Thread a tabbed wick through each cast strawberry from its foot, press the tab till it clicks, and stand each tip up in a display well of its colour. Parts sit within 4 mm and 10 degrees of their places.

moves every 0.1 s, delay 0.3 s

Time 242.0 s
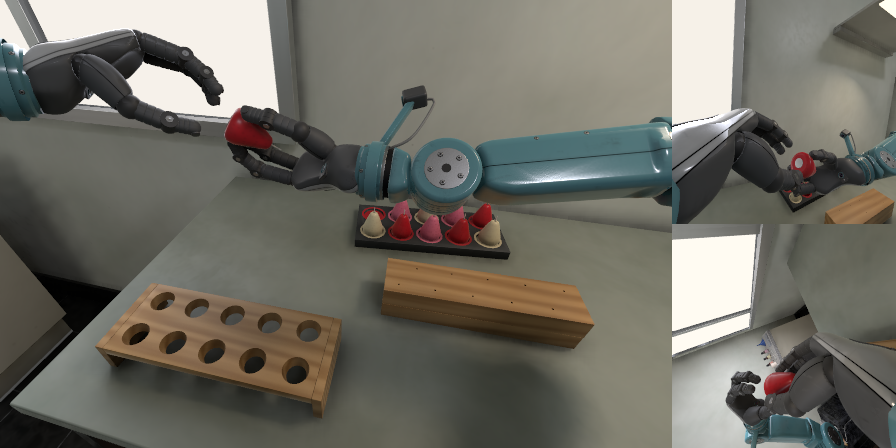C538 R475536337415448496452575546032t515521624i521568625m504568625e595531308 L461527335585553502478540411037t515479625i524428625m506427625e396562262 E484538

R517513522512493488500 L477477484
R515511520512493488500 L484484488
R513510519512493488500 L492492494
R511508518513493488500
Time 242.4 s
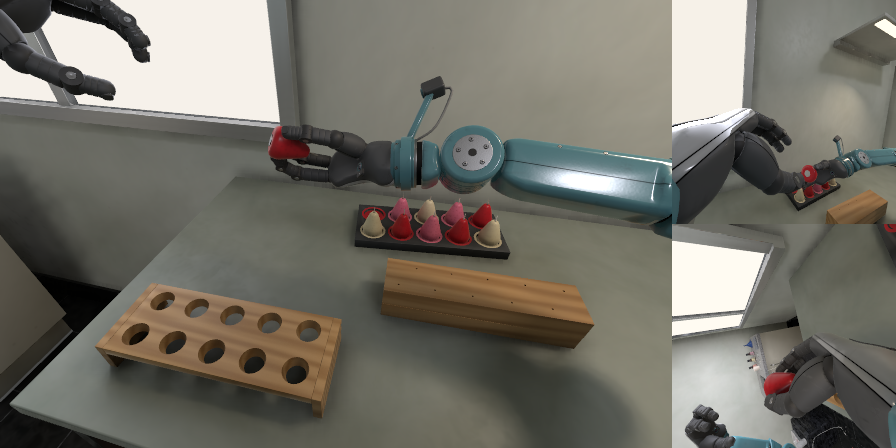C538 R485545347408467479461573555032t515521624i521567626m504568625e601547305 L446514328585553503478540411044t515483625i524424625m506424625e389554259 E484538

R511508517513493488500 L500500500
R511507516512494488500
R510506515512494487500 L500500500
R509506514513493487500
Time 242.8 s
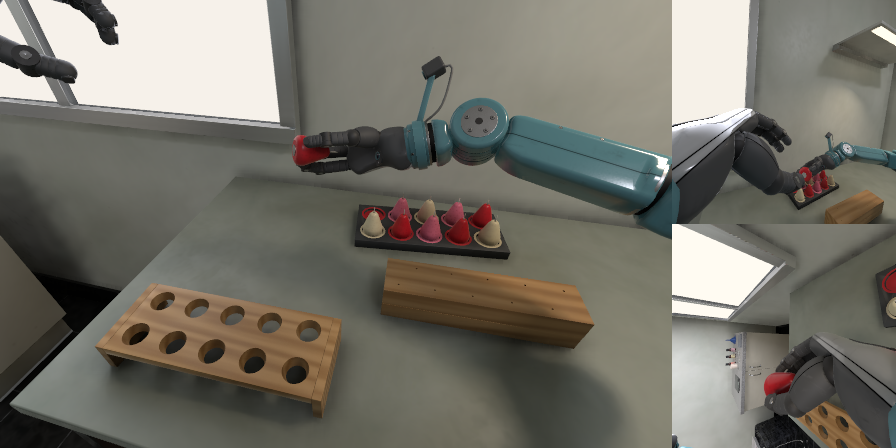C538 R490549353407486466467569564032t515521624i521567626m504568625e599548306 L444512326585553502478540411044t515483625i524424625m506424625e388553258 E484538

R508506514513493488500e489489506
R508506514512494488500
R508505513512494488500
R508506512513493487500
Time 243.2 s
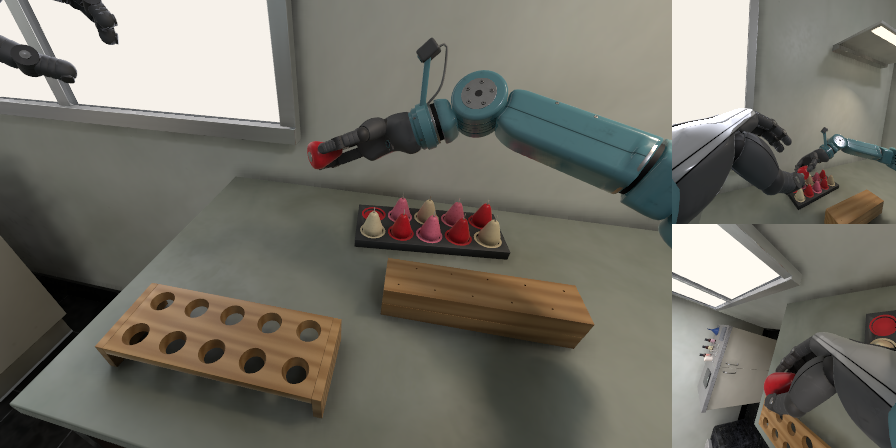C538 R494553359411510457472562574032t515521624i521567626m504568625e595546309 L444512326585553502478540411044t515483625i524424625m506424625e389553258 E484538

R508506512513493487500
R507505512512493488500
R507506512512494488500
R507506512513494488500
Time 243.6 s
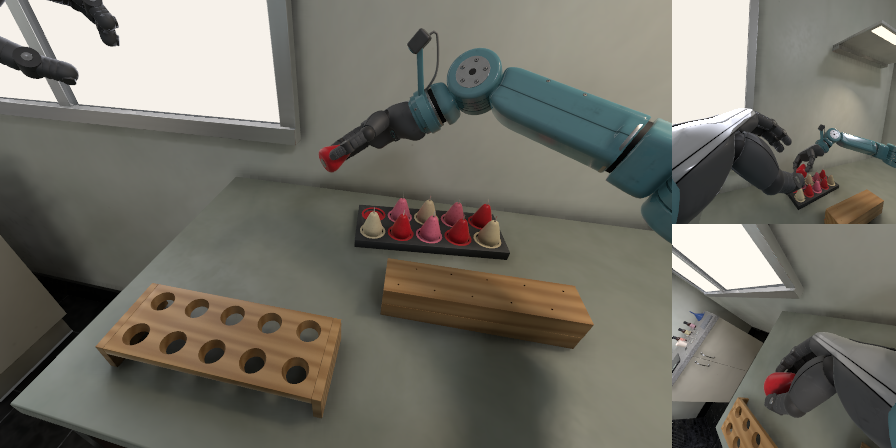C538 R498557365419535452474551582032t515521624i521567626m504568625e590542312 L444513326585553502478540411044t515483625i524424625m506424625e389553258 E484538

R507506511513493488500
R507505512512493487500
R507506512512494487500
R508506512513494488500
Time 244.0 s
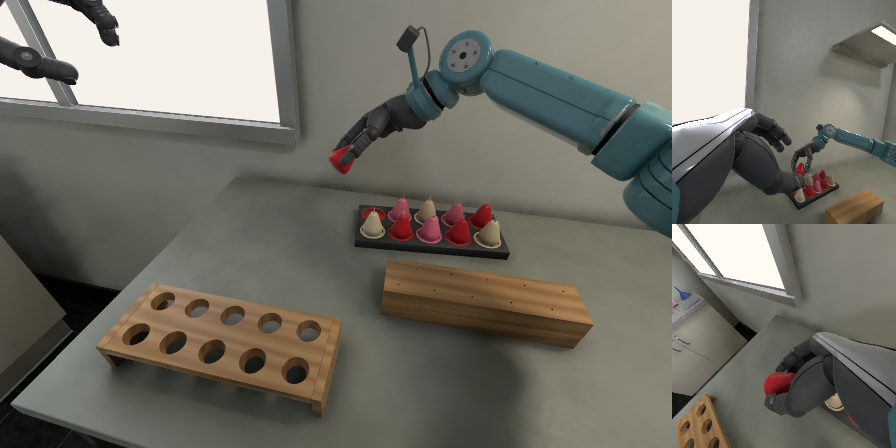C538 R502560370432557454474540588032t515521624i521567626m504568625e585538314 L444513326585553502478540411044t515483625i524424625m506424625e389553258 E484538

R508507512513493488500
R508508512512493487500
R508508513512493488500e493493501
R509508514513493488500e495493500
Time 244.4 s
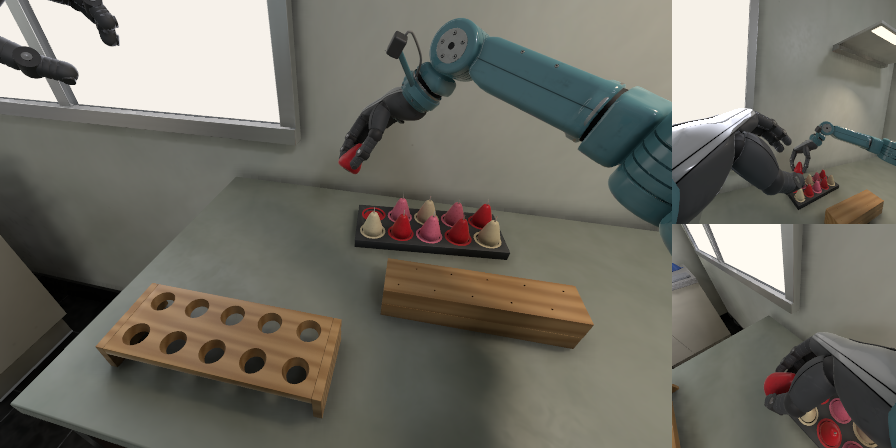C538 R506564376449577461471528592032t515521624i521567626m504568625e580535315 L444512326585553502478540411044t515483625i524424625m506424625e389553258 E484538

R510510514513494488500
R510511515513494488500
R510513516512493487500
R511515516512493487500
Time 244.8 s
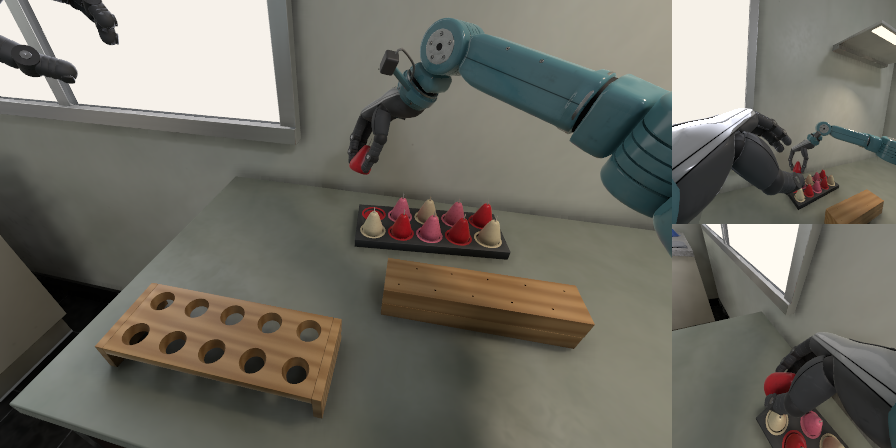C538 R510568382468591472465516592032t515521624i521567626m504568625e577533315 L444512326585553502478540411044t515483625i524424625m506424625e389553258 E484538

R511519516513493488500
R511522515512494489500
R508523511509495491500
R504521506506497494500
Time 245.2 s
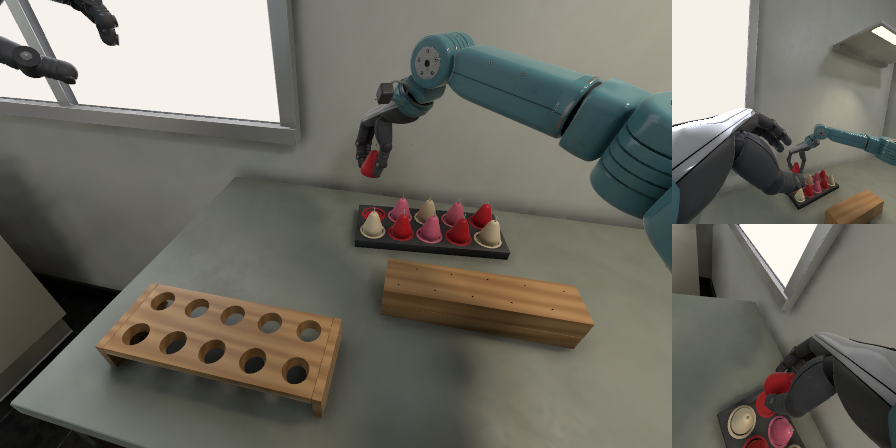C538 R516574389488599488458506590032t515521624i521567626m504568625e575533316 L444512326585553502478540411044t515483625i524424625m506424625e389553258 E484538

R502512503503499497500
hold
R500500500
hold
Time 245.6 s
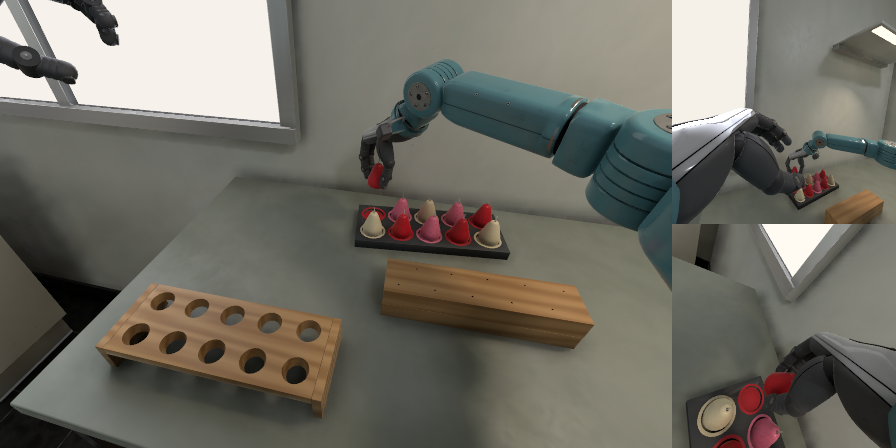C538 R519583394500600500452500588032t515521624i521567626m504568625e575537316 L444512326585553502478540411044t515483625i524424625m506424625e389553258 E484538

R500501500
R499508499
R498518499
R498528499e501510500
R499534500e500512500
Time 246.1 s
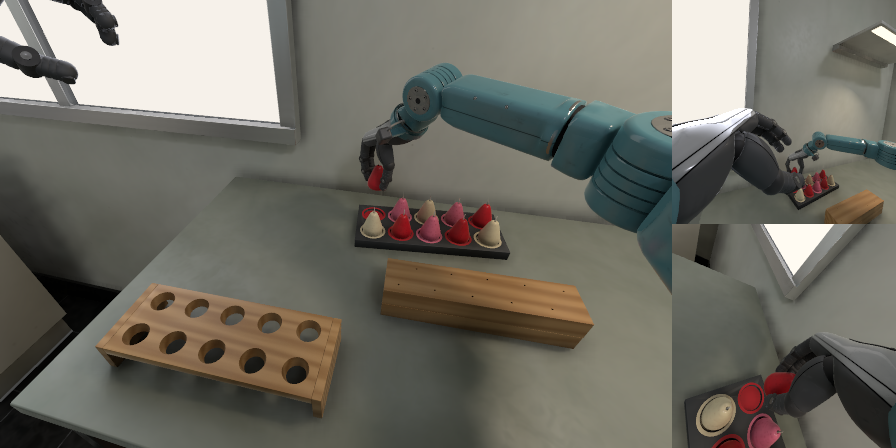C538 R519584394500600500452500588032t515521624i521567626m504568625e575537316 L444512326585553502478540411044t515483625i524424625m506424625e389553258 E484538

R500531500
R500523500
R499516500
R499510500t503517496
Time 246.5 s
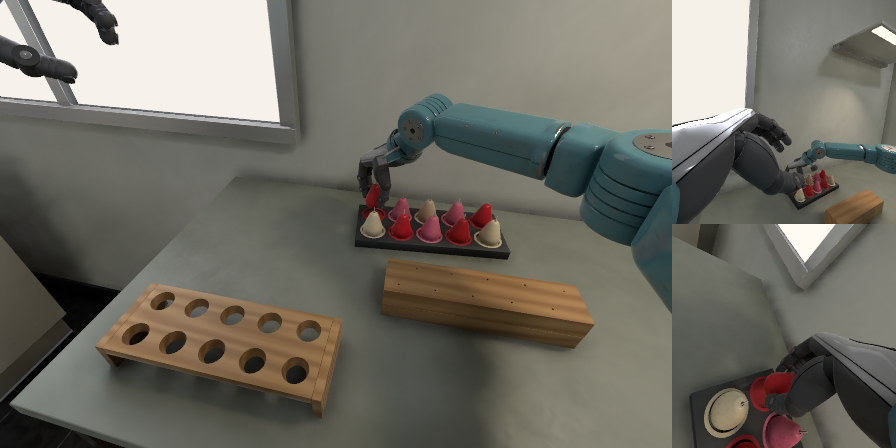C538 R518596394500600500452500588032t515521624i521567626m504568625e575541316 L444512326585553502478540411044t515483625i524424625m506424625e389553258 E484538

R500504500
hold
hold
R500501500t501513498i499492498m501496499
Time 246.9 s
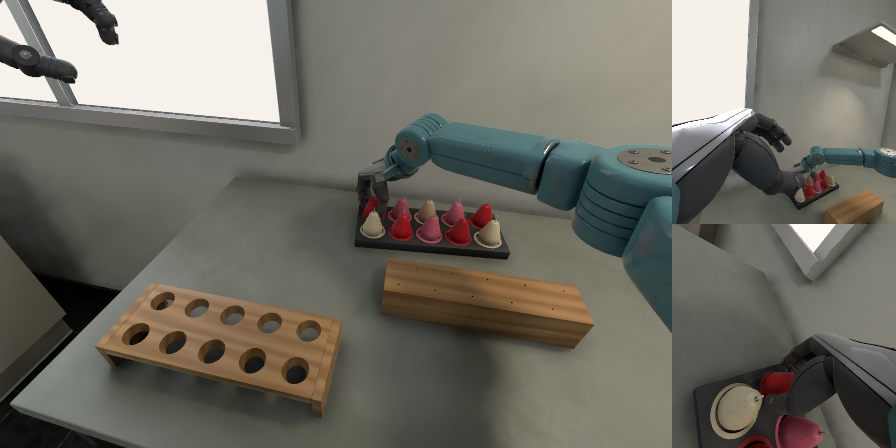C538 R518602394500600500452500588032t515521624i521567625m504568625e574545317 L444512326585553502478540411044t515483625i524424625m506424625e389553258 E484538

R500500500t500504500i500497500m500499500
Rt500499500i500501500m500501500
Rt500499500i500501500m500501500
R500498500t500499500i500502500m500502500
R500495500t500498500i500502500m500503500
R500486500t500495500i500507500m500507500
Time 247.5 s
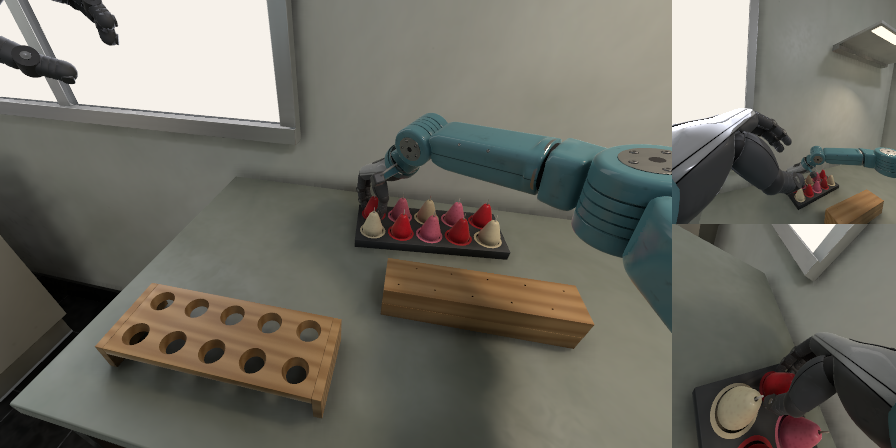C538 R518602394500600500452500588035t516519625i521569626m504569625e574545317 L444512326585553502478540411044t515483625i524424625m506424625e389553258 E484538

R500477500t500490500i500513500m500512500
R500467500t500487500i500516500m500515500
R500461499t500492500
R500460500e499479498
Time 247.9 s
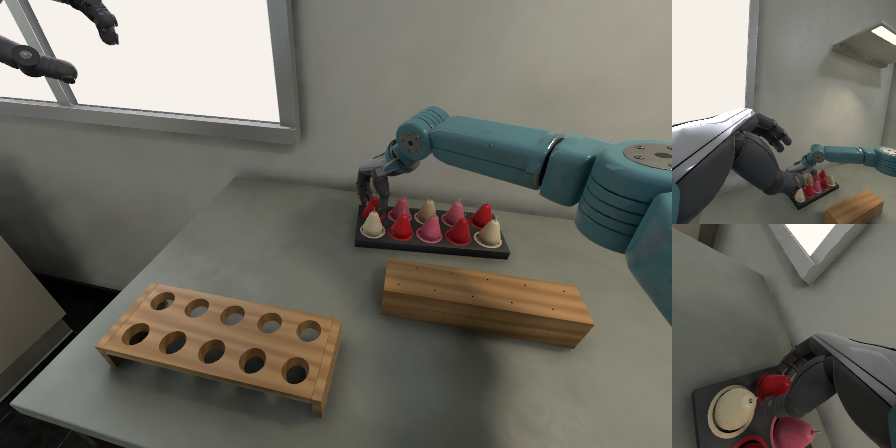C538 R518598394500600500452500588043t515516625i521573626m504574625e575544316 L444512326585553502478540411044t515483625i524424625m506424625e389553258 E484538

R500463500
R500471500
R500481500
R500490500
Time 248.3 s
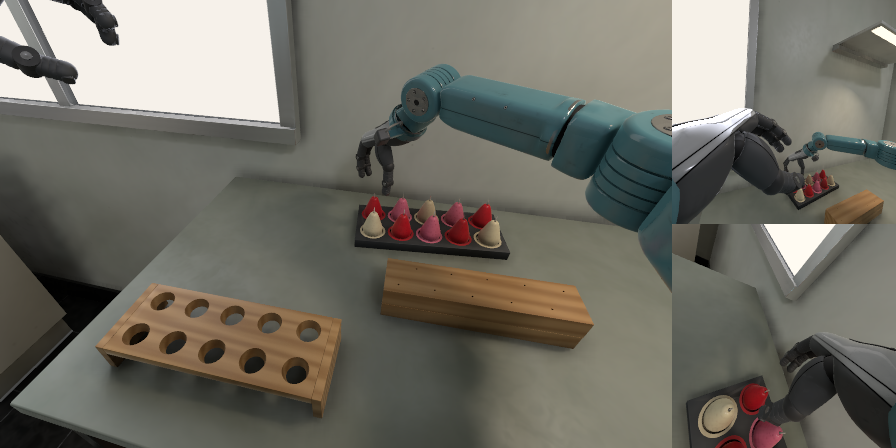C538 R518582394500600500452500588066t515506625i521587626m504587625e575537316 L444512326585553502478540411044t515483625i524424625m506424625e388553258 E484538

hold
hold
hold
hold
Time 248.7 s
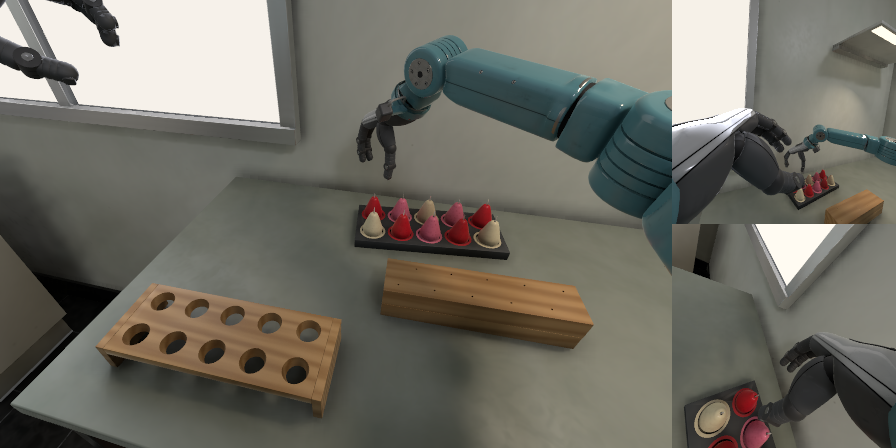C538 R518575394500600500452500588066t515506625i521587626m504587625e574533316 L444513326585553502478540411044t515483625i524424625m506424625e389553258 E484538

hold
hold
hold
hold
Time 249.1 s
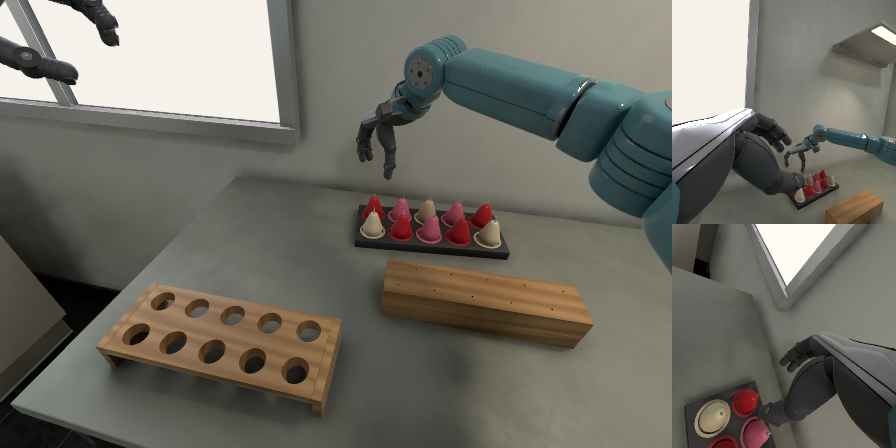C538 R518575394500600500452500588066t515506625i521587626m504587625e574533316 L444513326585553502478540411044t515483625i524424625m506424625e389553258 E484538

hold
hold
hold
hold
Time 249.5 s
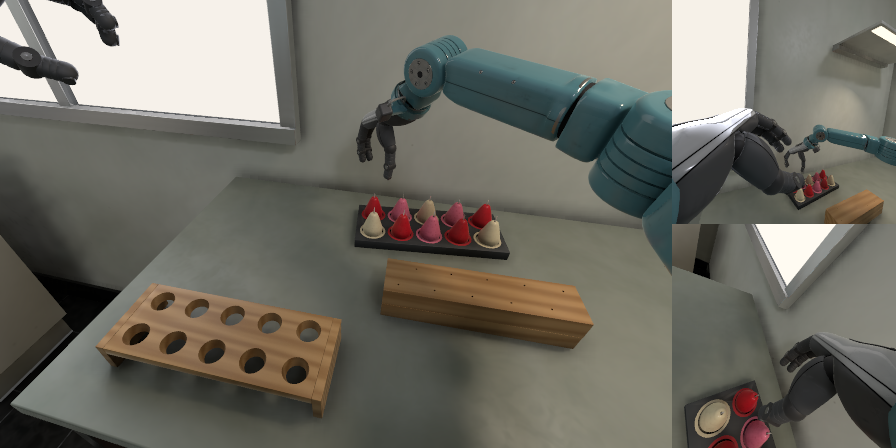C538 R518575394500600500452500588066t515506625i521587626m504587625e574533316 L444513326585553502478540411044t515483625i524424625m506424625e389553258 E484538

done
